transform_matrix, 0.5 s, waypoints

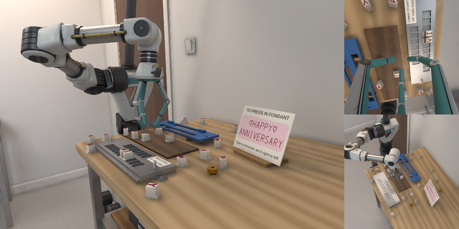R 586 -158 90, 2 -9 -100, -57 -82 6, 39, tips 0 -26 199, 22 13 200, -22 13 200. Camera 1302 -502 268, -84 52 -19, 53 85 -4
matrix: 0.819 -0.574 0.020 0.586 -0.570 -0.817 -0.088 -0.158 0.067 0.060 -0.996 0.090; gripper: 0.039; thumb: 0.000 -0.026 0.199; index: 0.022 0.013 0.200; middle: -0.022 0.013 0.200

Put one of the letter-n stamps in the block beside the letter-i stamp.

matrix: 0.685 -0.729 0.006 0.503 -0.728 -0.684 -0.041 0.031 0.034 0.023 -0.999 0.090; middle: -0.022 0.013 0.199
